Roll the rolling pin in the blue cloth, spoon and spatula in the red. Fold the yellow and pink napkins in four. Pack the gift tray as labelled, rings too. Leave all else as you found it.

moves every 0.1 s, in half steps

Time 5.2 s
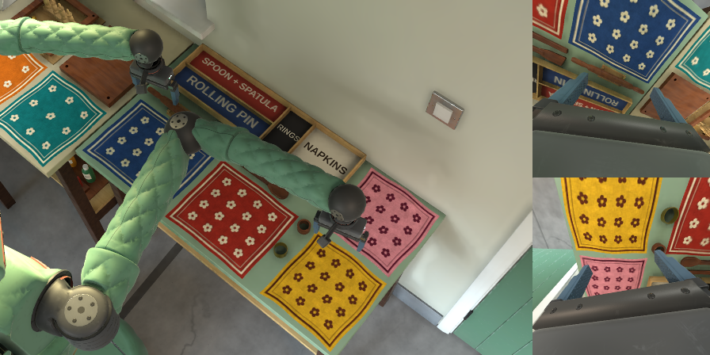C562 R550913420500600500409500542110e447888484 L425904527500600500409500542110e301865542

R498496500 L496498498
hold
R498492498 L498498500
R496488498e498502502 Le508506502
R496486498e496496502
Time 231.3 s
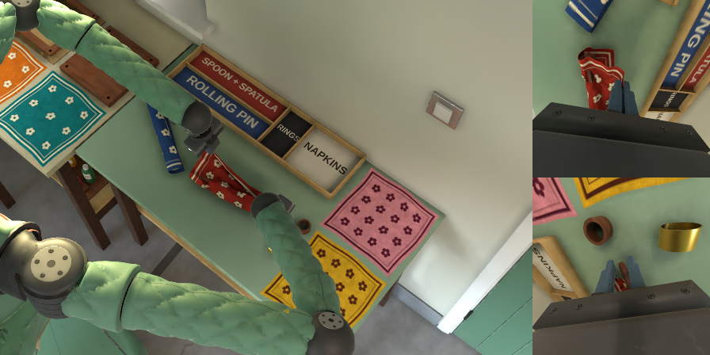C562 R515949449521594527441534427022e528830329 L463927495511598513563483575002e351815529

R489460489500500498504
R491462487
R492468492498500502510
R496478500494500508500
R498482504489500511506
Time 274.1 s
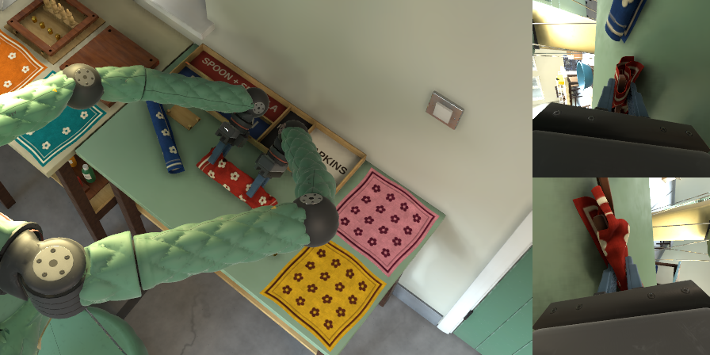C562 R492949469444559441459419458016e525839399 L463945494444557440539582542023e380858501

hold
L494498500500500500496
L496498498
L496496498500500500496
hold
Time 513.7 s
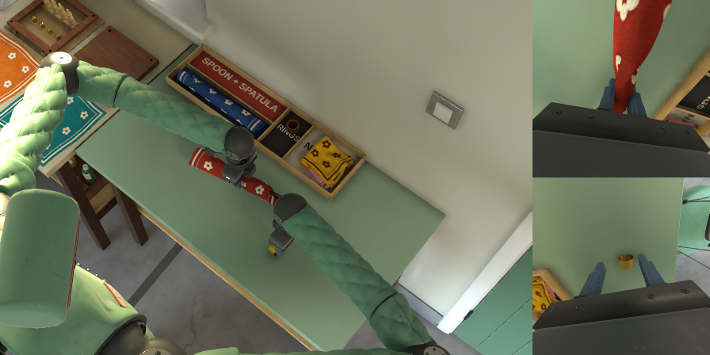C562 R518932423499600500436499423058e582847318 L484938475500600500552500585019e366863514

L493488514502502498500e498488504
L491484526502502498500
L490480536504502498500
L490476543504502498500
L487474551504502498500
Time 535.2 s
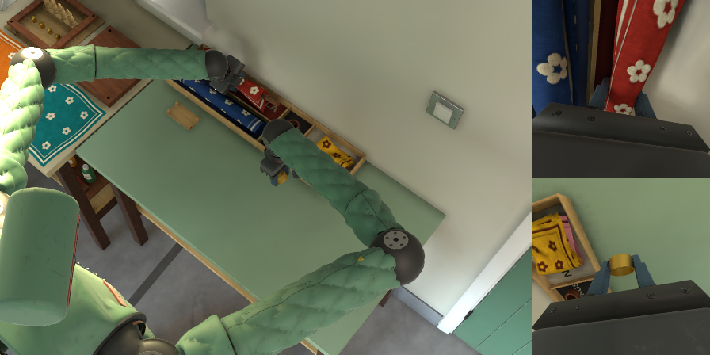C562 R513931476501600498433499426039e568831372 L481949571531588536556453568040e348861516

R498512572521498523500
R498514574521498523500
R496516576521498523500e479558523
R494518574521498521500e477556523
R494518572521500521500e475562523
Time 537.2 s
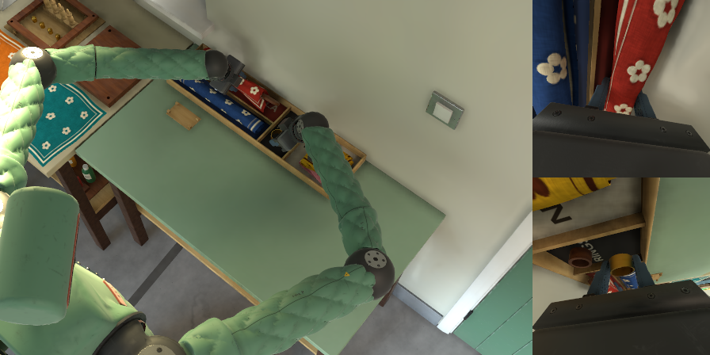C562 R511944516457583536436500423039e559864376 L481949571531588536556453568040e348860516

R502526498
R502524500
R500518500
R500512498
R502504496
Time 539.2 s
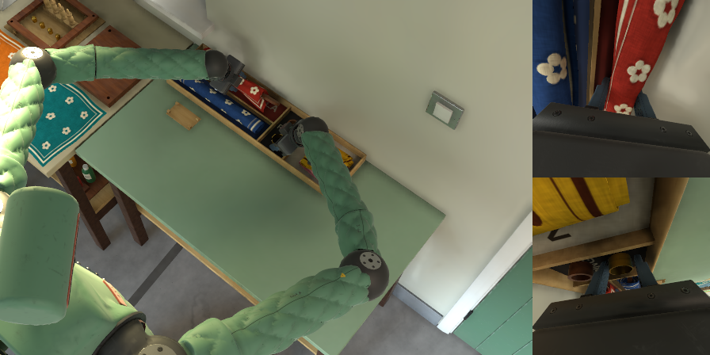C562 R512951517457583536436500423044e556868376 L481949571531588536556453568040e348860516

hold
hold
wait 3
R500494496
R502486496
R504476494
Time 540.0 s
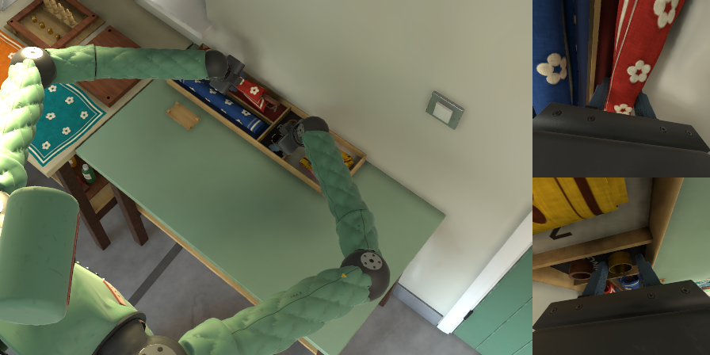C562 R512949516457583535436500423050e557868376 L481949571531588536556453568040e348860516

R506468492e500488508
R507462490500500500503
R509460490
R513464485500500498504
R515464477498500494500
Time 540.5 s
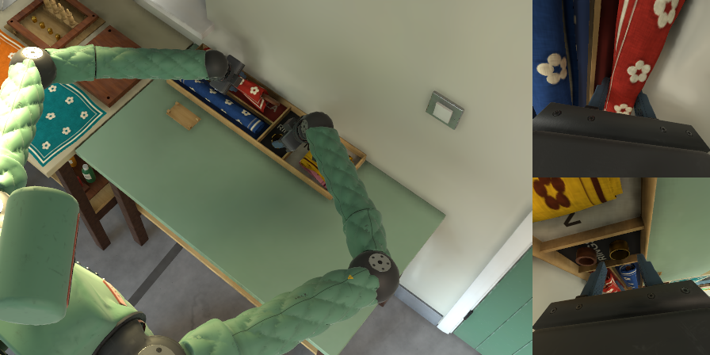C562 R515940513458583536436500423054e561862373 L481949571531588536556453568040e348860516

R516464467498500492500
R516462459499500490500
R521464453497500490504e519468481
R519468451497500490500e519466479
R516472457497500490500
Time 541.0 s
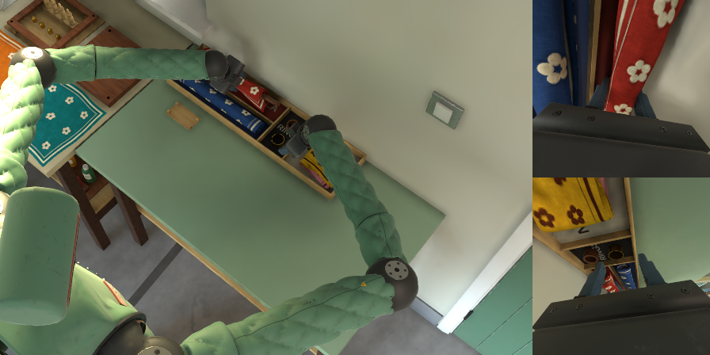C562 R520932502466588534436505423058e568852365 L481949571531588536556453568040e348860516

R512480467497500490500
R505486480
R502494492498500496500
R500498496
hold
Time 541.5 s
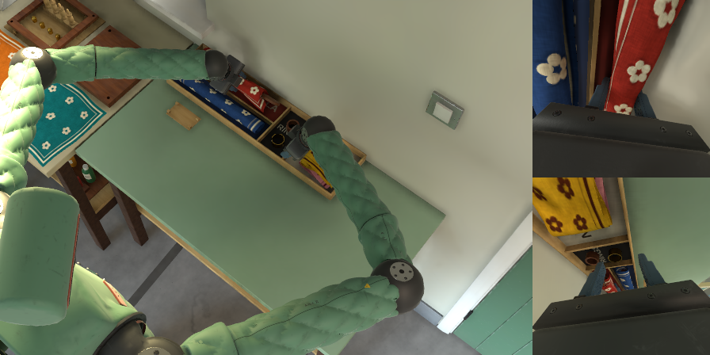C562 R521930499471590532436507423058e570848363 L481949571531588536556453568040e348860516

hold
hold
L500496496494500506500
L500496498485500513500
L500496498481500517500
L498496498481500517500
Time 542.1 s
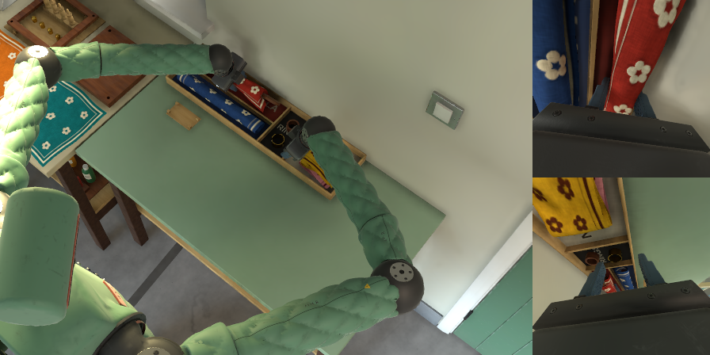C562 R521930499470590532436507423058e570848362 L481949571524593527560464572040e353859516

L500496498485500513500
L498500498489500509500
L500506496489500509500
L500506496492500508500
L500506496494500506500
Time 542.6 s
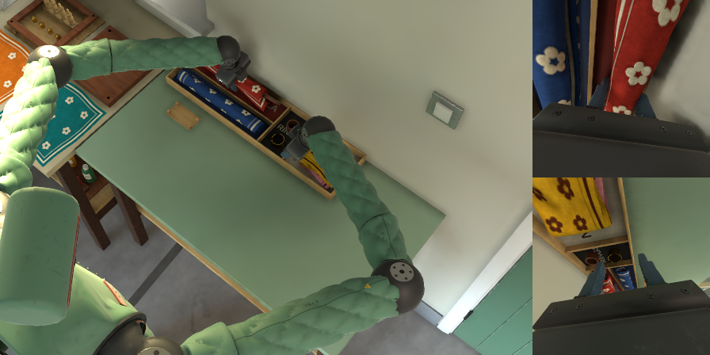C562 R521930499470590532436507423058e570848362 L481950571515598516562478575040e359859516

L498504498494500506500e542506496
hold
L500496498
hold
hold
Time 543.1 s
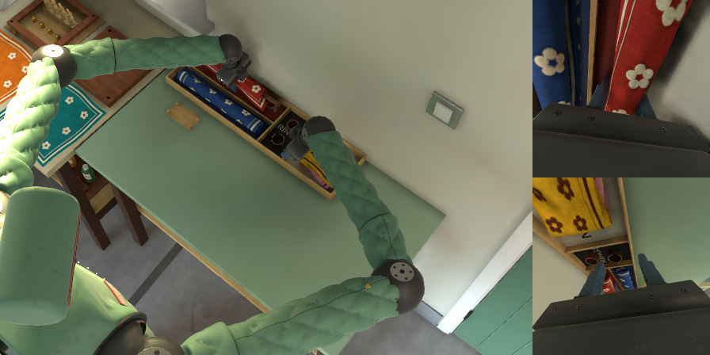C562 R521930499470590532436507423058e570847362 L481951571512598513563482576040e361859516

R500496498
L500496496500500502497
hold
L500496498500500500500
L500498500500500500497
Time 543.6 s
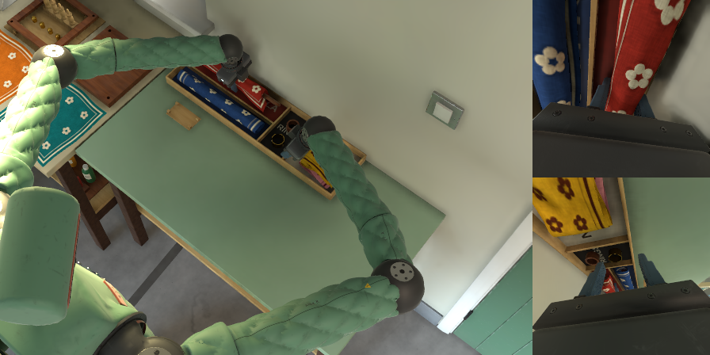C562 R521930499470590532436507423058e570847363 L481951571512598513563483576037e362859516

hold
L500496496500500500497
hold
L498496498500500500497
hold
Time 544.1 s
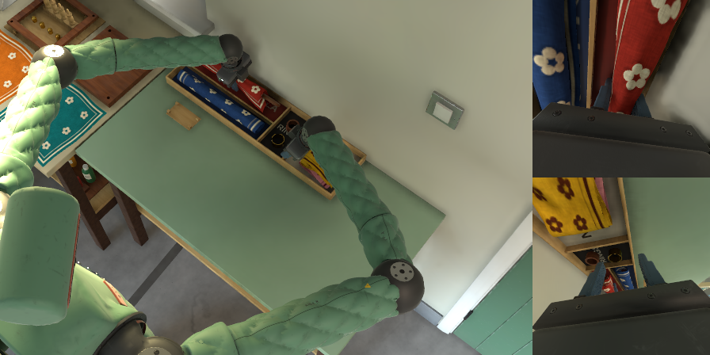C562 R521930499470590532436507423058e570847363 L481951571512598513563483576030e362859516

hold
L500496496500500500497
L502496498
L502498498502500500497
hold
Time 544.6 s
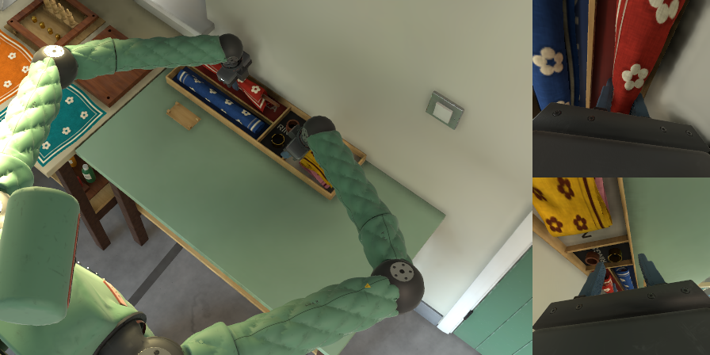C562 R521930499470590532436507423058e570847363 L481952571512598513563482576025e362859516

L500496498500500500497
hold
L500498498500500500497
hold
L500496498500500500497
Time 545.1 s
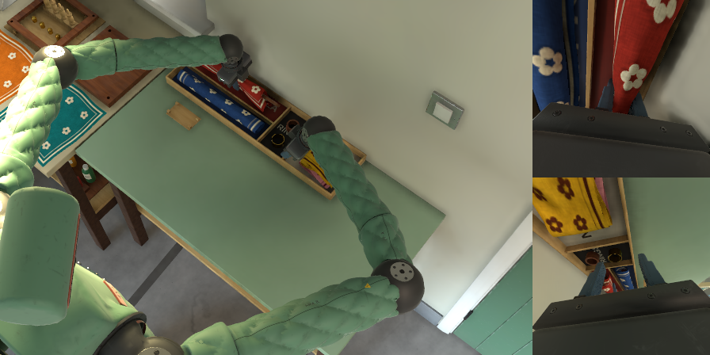C562 R521930499470590532436507423058e570847363 L481952571512598513563482576022e362859516

hold
L500496498500500500497
hold
L498496496500500500497
hold
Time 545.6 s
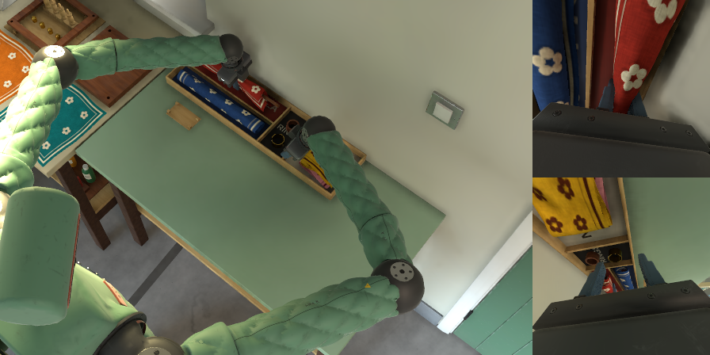C562 R521930499470590532436507423058e570847363 L481952571512598513563483576020e362859516

L500496498
hold
hold
hold
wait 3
L500496498502500500497
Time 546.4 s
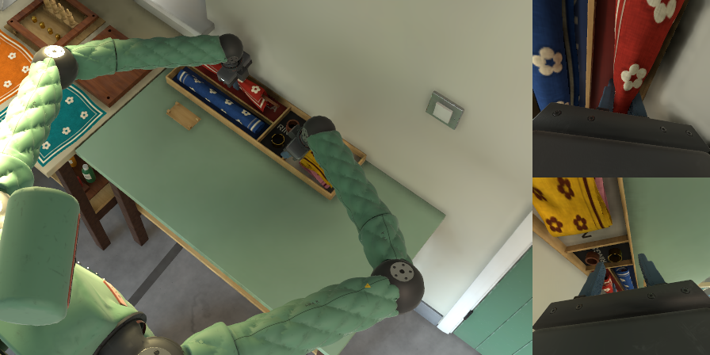C562 R521930499470590532436507423058e570847363 L481952571512598513563483576020e362859516

hold
hold
hold
hold
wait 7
R500496496502500500504
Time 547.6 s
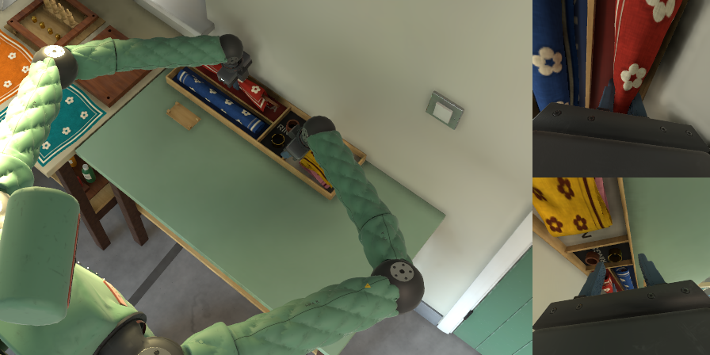C562 R521930499470590532436507423058e570847363 L481952571512598514563482575020e362859516

R503496486502500502500 L498492496
R507496474502500502503 L498484496
R512494459502500502500 L498474496500500498500
R515492443502498502500 L500466496502500498500
R518490429502498502500e519504443 L498460496502500498497
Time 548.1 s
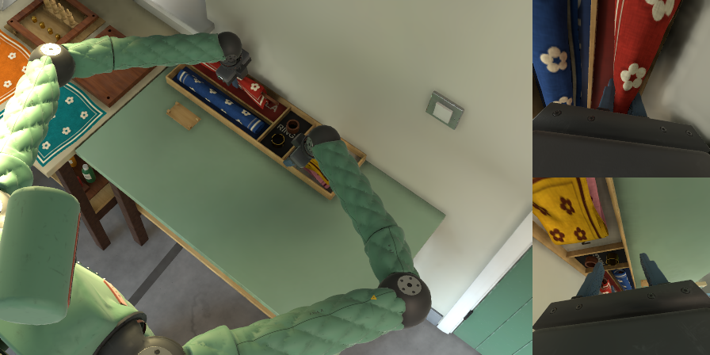C562 R524929491469589534436507423063e574848353 L481948571512598514563481575020e360857516

R520490421502500504504e519502437 L498456494502500498500
R520492419502500504500e518504433 L496456494
R518494423504500504500e516504433 L496460496
R516494429e511510439 L496464494502500498500
R510496436502498504505e507512450 L496466492
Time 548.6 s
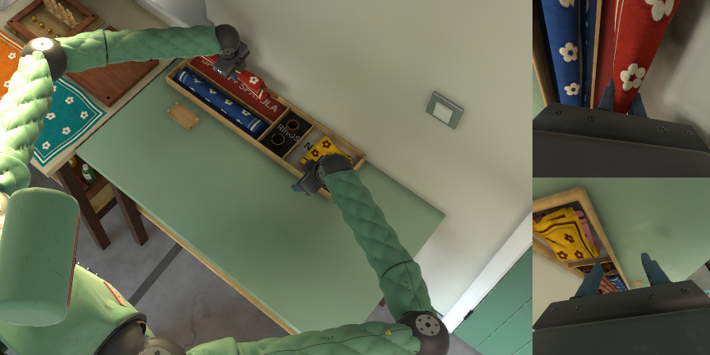C562 R529927471466587536436507424067e580846332 L480937570514598516563479575020e356853518

R503498444504498504500e504512456 L497470488500500500500
R501500450506500504500e504508458 L495476482
R499504452506500504500e502512460 L494478470498500502500
R497506454506498504505 L496476460498500502500
R497510452506498504500 L497478450498500502500
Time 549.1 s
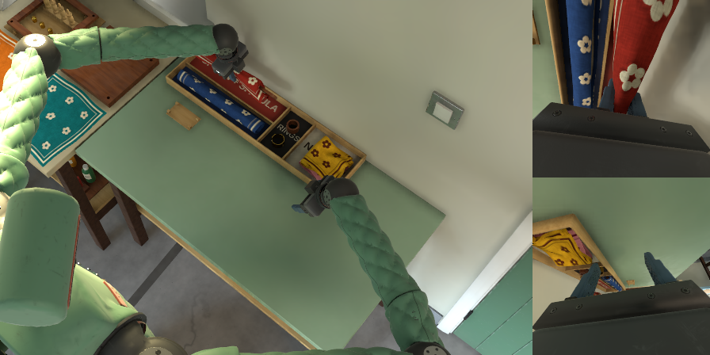C562 R529929457463584540437508423077e582848317 L479931564513598515563480575020e353850518

R495512452506500504500 L497480446498500502500
R495512454508500504500 L497486444498500502500
R494514456508498504505 L497490444498500502500e510498501
R494514460506498504500 L499494440498500502500
R494514462506500504500 L502494436498500502500
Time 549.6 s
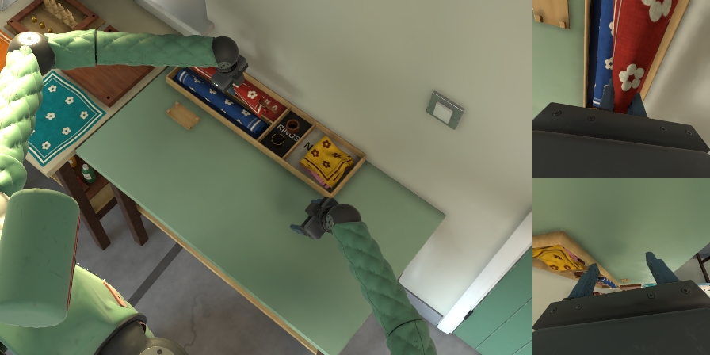C562 R528933445459579545437510423082e581851303 L479928548511598514563482576020e350848518

R494514464508500504500 L502500428496500502500
R494512468508500504505 L504498420
R494510472506500502500 L509498412498500502500
R495508478506498502500 L509500406498500502500
R495506486504498502500e498508496 L509502404496500502500e530510498
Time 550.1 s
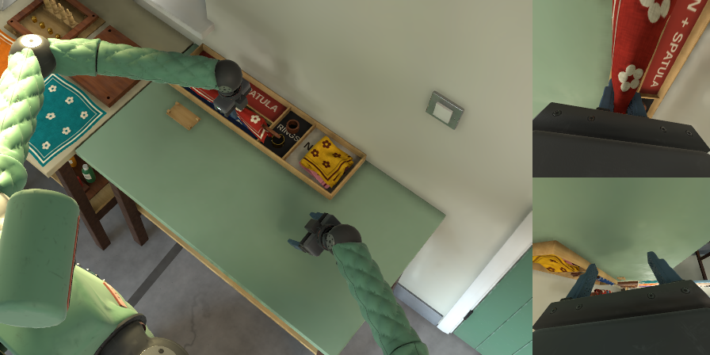C562 R527937437456575549437513424087e580853293 L481929526510599511563485576020e351851518

R496502492504500502500e500504502 L509502406
L511502410498500502500
R498498498500500500503 L509504412
L506500422498500502500
L504502428496500502500
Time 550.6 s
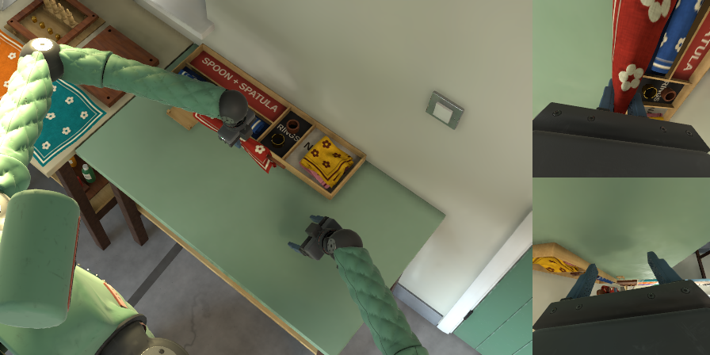C562 R527937436455574550437513424089e580853292 L485930502508599510563487576020e357854517

L503502440
L501504450498500502500e526506497
L498508460e524506497
R496498500 L498512468
L496520470498502500500
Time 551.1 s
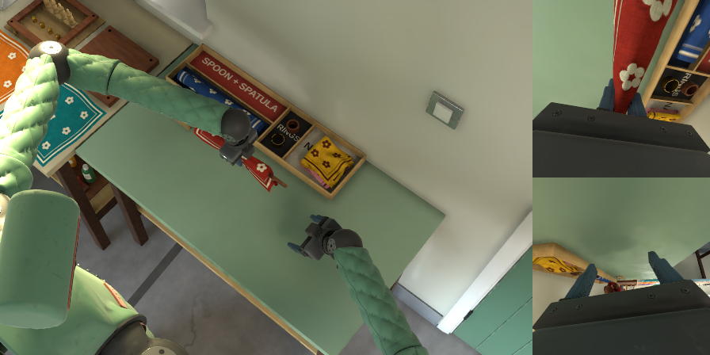C562 R527937436455574550437513424090e580853292 L486933489507599508563489577020e361856517

L496524472
L495526476498500502500
L495522480
L497518486
L496512492
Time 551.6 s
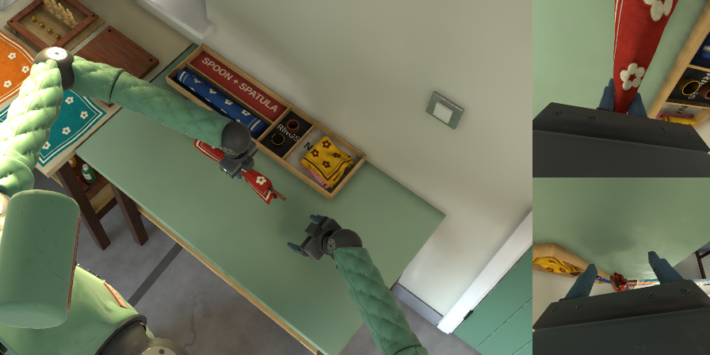C562 R527937436455574550437513424090e580853292 L485940483506600507564491576020e363860515

L496504496
hold
hold
hold
hold
R496498500
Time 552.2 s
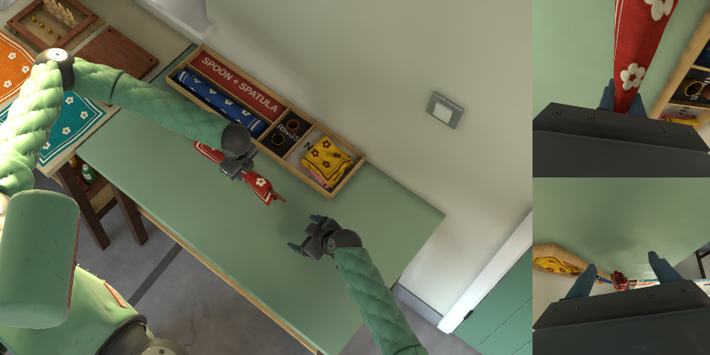C562 R527937436455574550437513424090e580853292 L485941482506600507564491577020e363861515

R494498502 L496498500
hold
hold
hold
hold
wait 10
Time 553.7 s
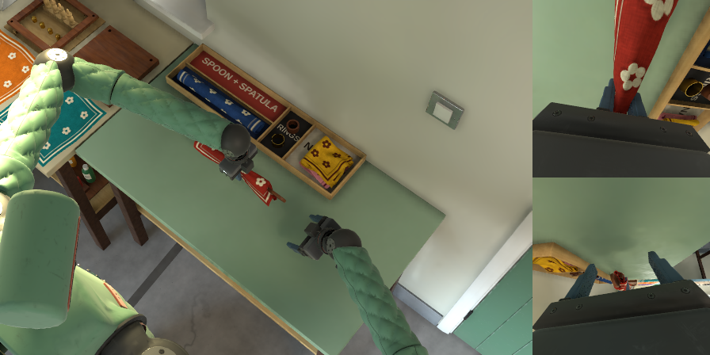C562 R527938436455574550437513424090e580853293 L485941482506600507564491577020e363861515

L498504500
L498512500
L496522500
L498528500
L498532500
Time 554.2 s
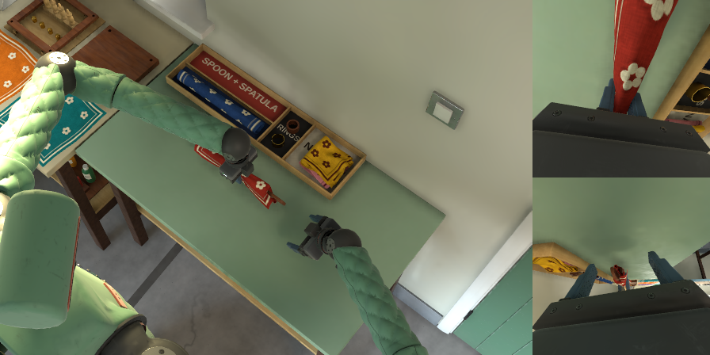C562 R527938436455574550437513424090e580853293 L485947483506600507564491577020e363863515

L498532500
L498526500
L498514500
L498504500
hold
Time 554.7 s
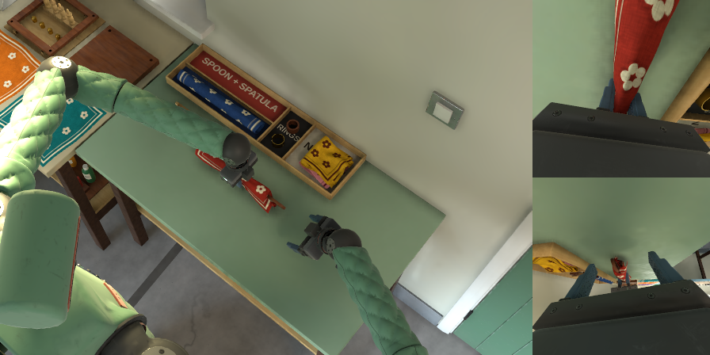C562 R527938436455574550437513424090e580853293 L485952483506600507564491577020e364867513

L498498500
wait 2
L498498500500500500518
hold
L496496498
hold
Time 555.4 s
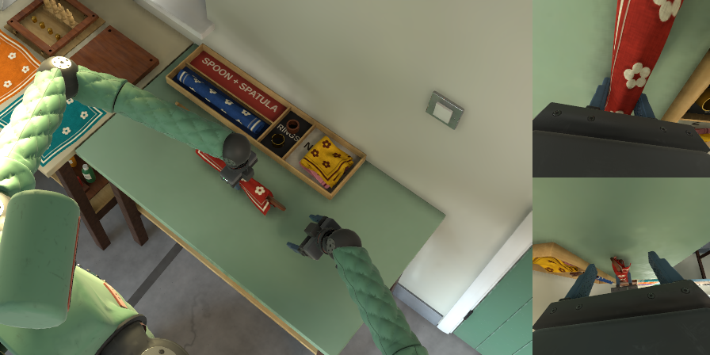C562 R527938436455574550437513424090e580853293 L485952482506600507564491577038e364867513

L498498500500500500517
L498498500
L496496498
hold
L498496500500500498517
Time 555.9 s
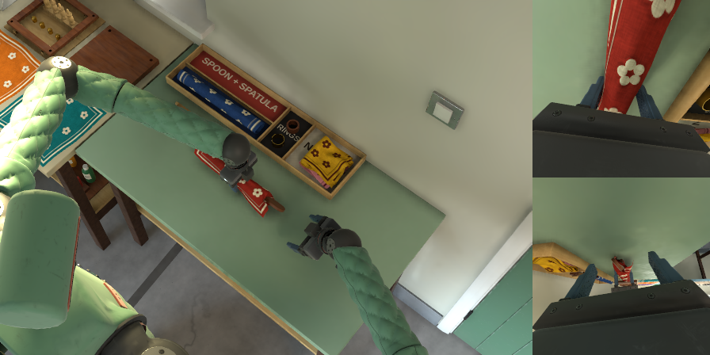C562 R527938436455574550437513424090e580853293 L485952482506600507564491577064e364867513

hold
L496494498500500500504
L494482498
L494466500500500500504e506484504
L494450500e502474508
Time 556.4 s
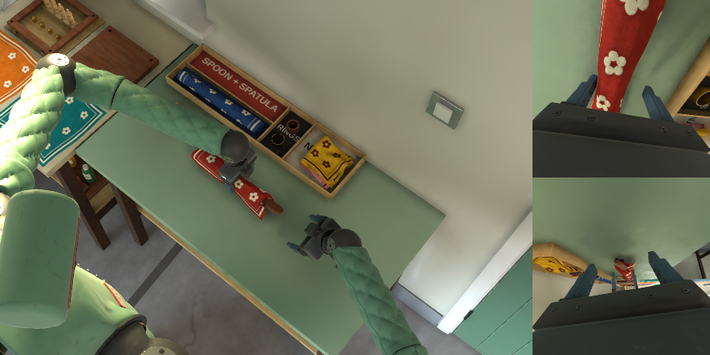C562 R527938436455574550437513424090e580853293 L484947482506600507564491576080e363865514

L492442502500500500504
L490448501
L488460503498500498497
L481480509494500494500
L473492517491502487493
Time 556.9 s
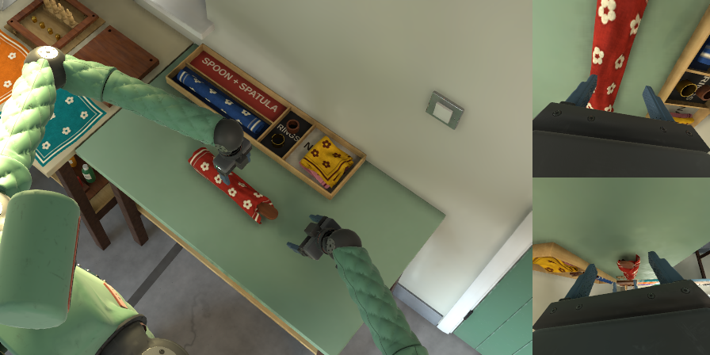C562 R527938436455574550437513424090e580853293 L481938484510599504564491577077e358859516

L456498528487502483500
L444500539483502481497
L433500546481502477500
L425500550481504477496e385490486
L423498556481504477500e389486482
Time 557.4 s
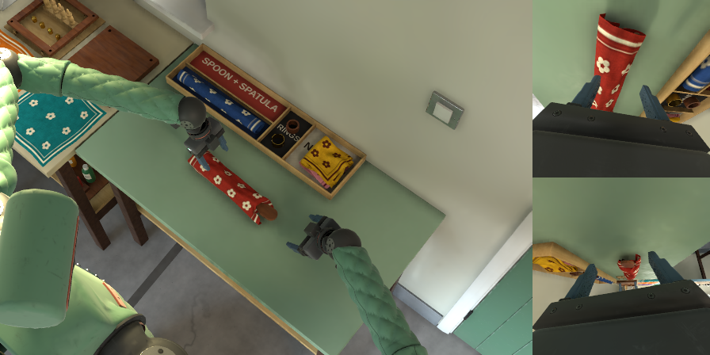C562 R527937436455574550437513424090e580853293 L464938496529595488564490576070e329858514

L421500558481502475497e391492474
L423502556481502475500e399494470
L427500554481504477496e415494471
L435500549481502477500e433496474
L446498539483502479497
